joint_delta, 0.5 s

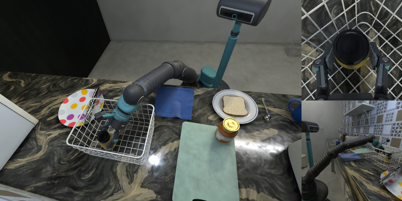R joints -23 35 37 -16 61 -160, 812 259 67, 76 6 -65, 8 -100 0, 59. Torso joints 145. Camera 735 598 636, -26 -55 -79, -83 54 -10

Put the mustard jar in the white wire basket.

R500494520501490504490
